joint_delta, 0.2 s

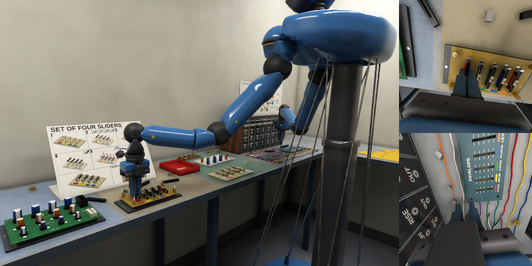R joints 42 27 87 3 -112 46, 465 -554 91, 5 1 -100, -100 -5 -5, 18. L joints 65 38 61 0 -98 115, 321 733 44, 1 0 -100, 0 -100 0, 7. Torso joints 708. Base. Camera -473 1162 408, 72 -68 -15, -68 -73 2

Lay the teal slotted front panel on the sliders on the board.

R531569374481536481500 L500500499500500500493 B500500500
